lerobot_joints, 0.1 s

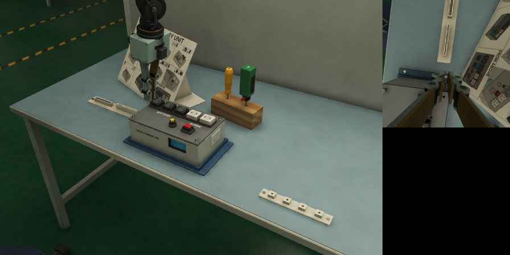R joints 28 45 109 12 31 -129, 685 -303 112, 0 12 -99, 100 0 0, 8. Torso joints 187. Base. Camera -196 -1096 759, 68 47 -56, 56 -83 -2
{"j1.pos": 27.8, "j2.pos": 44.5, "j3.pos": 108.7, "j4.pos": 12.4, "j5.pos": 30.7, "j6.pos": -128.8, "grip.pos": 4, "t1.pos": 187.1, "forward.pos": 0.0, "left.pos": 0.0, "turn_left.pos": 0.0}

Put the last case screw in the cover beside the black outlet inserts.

{"j1.pos": 28.1, "j2.pos": 44.1, "j3.pos": 108.4, "j4.pos": 12.0, "j5.pos": 31.4, "j6.pos": -128.6, "grip.pos": 3, "t1.pos": 187.2, "forward.pos": 0.0, "left.pos": 0.0, "turn_left.pos": 0.0}
